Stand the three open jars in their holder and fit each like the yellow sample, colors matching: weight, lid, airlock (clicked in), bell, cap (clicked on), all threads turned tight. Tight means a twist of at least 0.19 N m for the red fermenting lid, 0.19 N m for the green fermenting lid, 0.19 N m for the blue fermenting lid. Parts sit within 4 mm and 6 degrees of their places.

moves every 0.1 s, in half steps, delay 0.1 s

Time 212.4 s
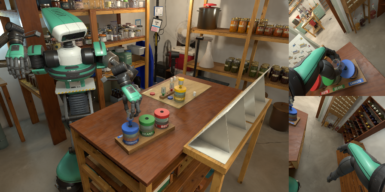C526 R352576484501600500532500405096t515488623i521606624m504606625r487607622l472604602e273576510 L486616451496600497431499572025t513474624i526434625m505434625r490457556l478458551e478600549

L499510502t508460482
L500512500
L500512500
L500510500
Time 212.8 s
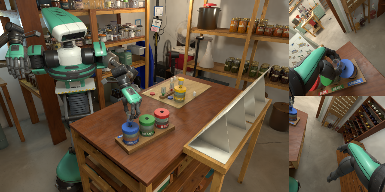C526 R351576484501600500532500405096t515488623i521606624m504606625r487607622l472604602e273576510 L486618451496600497430499572025t513474624i527434625m505434625r490457556l478458551e478602550

L500510500
L500510500t508460482i494525489
L499510502e505498504
L502516501
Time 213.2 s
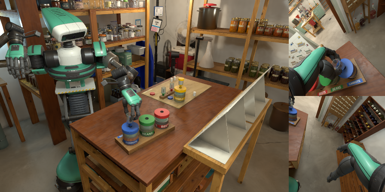C526 R351576484501600500532500405096t515488623i521606624m504606625r487607622l472604602e273576510 L486620451496600496430500572025t514474624i527435625m505434625r490457556l478458551e478603550

L500520500
L500524500t509459481i493525489
L500528500
L500532500
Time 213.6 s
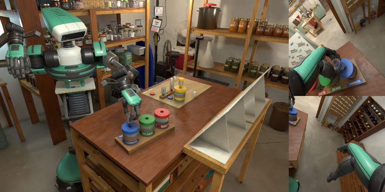C526 R351576485501600500532500405096t515488623i521606624m504606625r487607622l472604602e273576510 L486620451496600495430501572024t514474624i530436625m505434624r490457556l478458551e479602551

L501534498t505459481i490519493
L501538498
L501542498
L501546498
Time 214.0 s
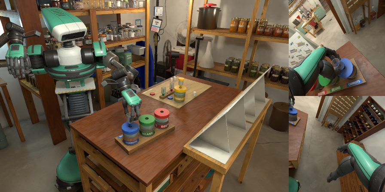C526 R351576485501600500532500405096t515488623i521606624m504606625r487607622l472604602e273576510 L485621451496600494430502572024t512473623i526433625m504433624r490457556l478458551e479603551

L504504495502500501500
L503504497504500501500
hold
hold
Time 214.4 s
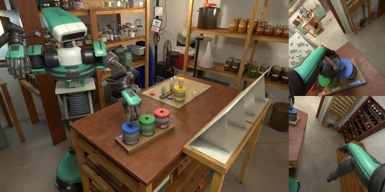C526 R351576484501600500532500405096t515488623i521606624m504606625r487607622l472604602e273576510 L486621450497600495431501572025t511473623i525433625m504433625r490457556l478458551e479603551

hold
hold
L502500501503500503500
L500494503
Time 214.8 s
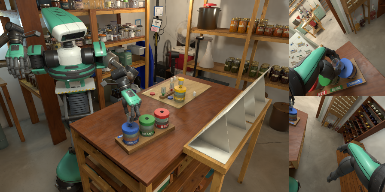C526 R351576485501600500532500405096t515488623i521606624m504606625r487607622l472604602e273576510 L485621451496600495431501572025t511473623i525433626m504433625r490457556l478458551e478603551

hold
hold
hold
L499494502
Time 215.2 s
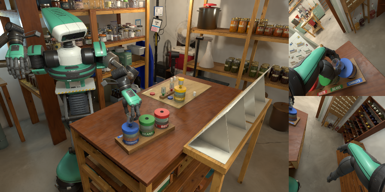C526 R352576484501600500532500405096t515488623i521606624m504606625r487607622l472604602e273576510 L485621451496600497431500572025t511472623i525433626m504433625r490457556l478458551e479603551

L499496502t506470488i496518494m501515493
L499498502t502489497i499506498m501505498
L500502500t500501500i500499500m500499500
Lt500501500
Lt500501500i499498500m500498500
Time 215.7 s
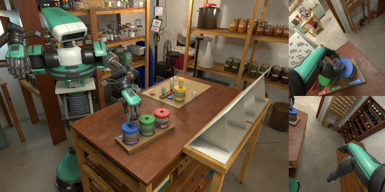C526 R352576484501600500532500405096t515488623i521606624m504606625r487607622l472604602e273576510 L485621451496600496431500572027t511474623i526432625m504432625r490457556l478458551e479603551

Lt500501500i499498500m500498500
Lt501506500i499495500m500494500r500501501l500501501
Lt502511500i499491500m501489500r500501502
L499498502t503508500i499493499m502492500r500502506l501502505
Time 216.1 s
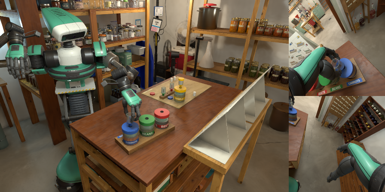C526 R351576484501600500532500405096t515488623i521606624m504606625r487607622l472604602e273576510 L485621451496600497431499572036t512479624i525427626m504427625r490457556l478459551e478603551

L499482502501500498500m502498500r500501504l501501504
L502462501503500497500t502500501i499500500m501501500r500501507l501502504
L504446508504498495500r500501505l500500504
L508444522504496495500t501501500i500499500m500498500r500501503
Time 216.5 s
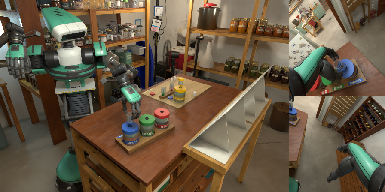C526 R351576484501600500532500405096t515488623i521606624m504606625r487607622l472604602e273576510 L486616451497600498431499572047t514485624i524422625m506422625r490459563l479461556e478601550

L518456548503492497500t500501500r500500502l500500502
L532474575503488497500
L539496591503486497500
L541512598501484498500e549516579
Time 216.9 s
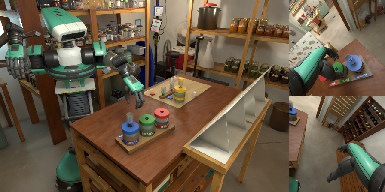C526 R351576484501600500532500405096t515488623i521606624m504606625r487607622l472604602e273576510 L490607463500600499426500567050t515486624i524421625m506420625r490460566l478461559e482599554

L540518600502482501500e547512587
L540518600502482501500
L540518600502482501500
L540518600503484500500
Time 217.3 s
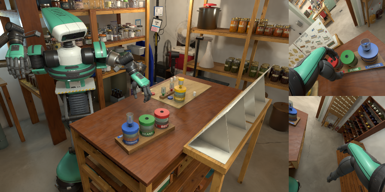C526 R352576484501600500532500405096t515488623i521606624m504606625r487607622l472604602e273576510 L499611485500600499417501556050t515486624i524421625m506420625r490460566l478461559e492602573

L540518600503484500500
L540520600502482501500
L540520600502482501500
L540518600502484501500
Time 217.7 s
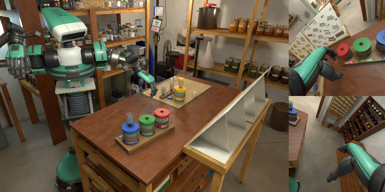C526 R352576484501600500532500405096t515488623i521606624m504606625r487607622l472604602e273576510 L508616507500600499411500545050t515486624i524421625m506420625r490460566l478461559e498599595

L537516597502484501500
L536516596502484501500e473356607
L537516597502484501500e455368590
L542516601500482500500
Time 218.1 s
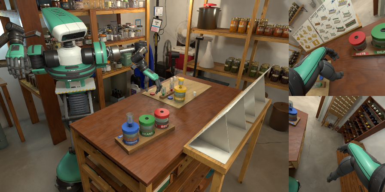C526 R352576484501600500532500405096t515488623i521606624m504606625r487607622l472604602e273576510 L516620528500600500406500534050t515486624i524421625m506420625r490460566l478461559e496575620

L543516599500482500500
L541516598502482501500
L541516598503482500500
L541516598501482498500
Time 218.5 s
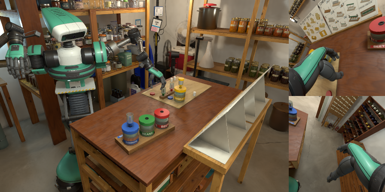C526 R351576484501600500532500405096t515488623i521606624m504606625r487607622l472604602e273576510 L524623547500600500403500522050t515486624i524421625m506420625r490460566l478461559e484556635

R500500500 L541516598500484500500
L540516597500484500500
L538518593501484498500
L537520584501484498500
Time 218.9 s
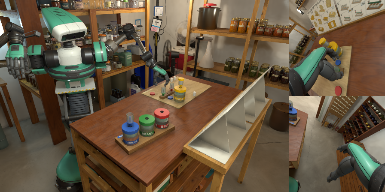C526 R351576484501600500532500405096t515488623i521606624m504606625r487607622l472604602e273576510 L534628571500600499400500508050t515486624i524421625m506420625r490460566l478461559e473549644

L528522564502488501500
L517522539502494501500
L509512518
L502502504501498498500
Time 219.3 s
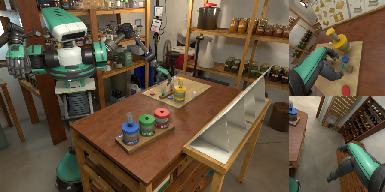C526 R352576484501600500532500405096t515488623i521606624m504606625r487607622l472604602e273576510 L539632583499600500400499501050t515486624i524421625m506420625r490460566l478461559e469548647

hold
L498500499
L500502500
L503512503
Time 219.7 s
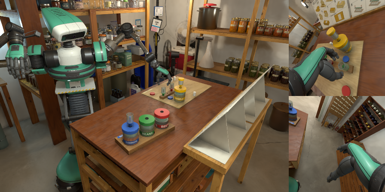C526 R351576484501600500532500405096t515488623i521606624m504606625r487607622l472604602e273576510 L539633584500600500400500500050t515486624i524421625m506420625r490460566l478461559e469548647

L506520505
L505522504
L502522501
L500530500
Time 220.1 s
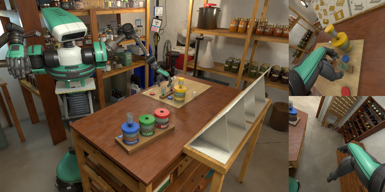C526 R352576484501600500532500405096t515488623i521606624m504606625r487607622l472604602e273576510 L540637584500600500400500500050t515486624i524421625m506420625r490460566l478461559e471549646

L500538500t500497500i500502500m500502500
L499534502t500495500i500505500m500505500
L500522500t500495500
L500510500t500496500i500504500m500505500
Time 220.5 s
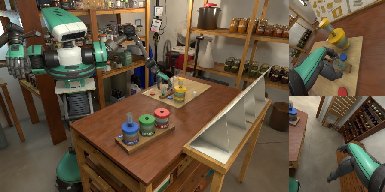C526 R352576484501600500532500405096t515488623i521606624m504606625r487607622l472604602e273576510 L540644584500600500400500500044t515482624i524424625m506424625r490460566l478461559e474551645

Lt500496500i500504500m500504500
Lt500496500i500504500m500504500
Lt500496500i500504500m500504500
Lt500496500i500504500m500504500
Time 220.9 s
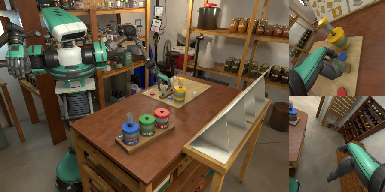C526 R351576484501600500532500405096t515488623i521606624m504606625r487607622l472604602e273576510 L540645584500600500400500500034t515478624i524429625m506429625r490460566l478461559e474552645

Lt500496500i500504500m500504500
Lt500501500i500499500m500504500
Lm500505500
Lt501490498i499504499m500503499r500500499
